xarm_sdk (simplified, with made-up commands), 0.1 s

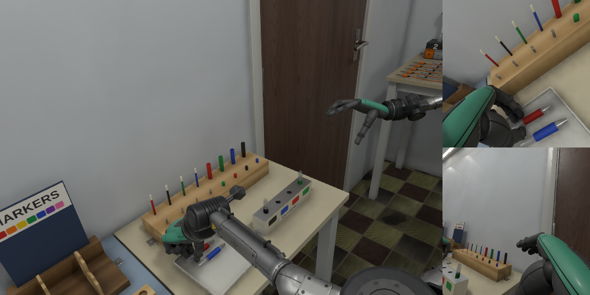R 488 -127 141, 31 79 -53, 69 19 70, 96, tips 15 -12 123, 21 106 124, 4 106 125, -13 107 122, -28 104 102. L 570 431 19, -1 0 -100, -100 -3 1, 13, tips 15 -33 125, 24 -61 125, 7 -60 125, -10 -40 66, -21 -40 59. Base. Camera 114 709 610, 64 -57 -51, -70 -70 -10
right.set_servo_cartesian([488.1, -127.2, 141.2, 127.1, -29.2, 138.3])
right.set_gripper_position(850)
right.move_thumb(15.0, -12.1, 123.1)
right.move_index(21.1, 105.7, 124.2)
right.move_middle(4.0, 106.4, 125.3)
right.move_ring(-12.5, 106.7, 121.6)
right.move_little(-28.1, 104.4, 102.2)
left.set_servo_cartesian([570.3, 431.0, 19.3, 179.4, 0.1, -88.3])
left.set_gripper_position(114)
left.move_thumb(14.7, -32.6, 124.9)
left.move_index(23.7, -61.0, 125.4)
left.move_middle(6.6, -59.8, 124.9)
left.move_ring(-9.7, -39.9, 65.7)
left.move_little(-21.1, -39.5, 59.5)
base.move(0.0, 0.0, 0.0)

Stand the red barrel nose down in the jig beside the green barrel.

right.set_servo_cartesian([488.4, -127.0, 141.1, 127.1, -29.2, 138.3])
right.move_thumb(14.9, -12.0, 123.1)
right.move_index(21.1, 105.6, 124.3)
right.move_ring(-12.6, 106.7, 121.6)
left.set_servo_cartesian([570.5, 430.9, 17.1, 179.2, 0.1, -88.3])
left.set_gripper_position(120)
left.move_thumb(14.5, -32.1, 124.8)
left.move_middle(6.6, -60.7, 125.5)
left.move_ring(-9.8, -39.8, 65.6)
left.move_little(-21.7, -39.5, 59.5)
base.move(-0.1, 0.0, 0.0)
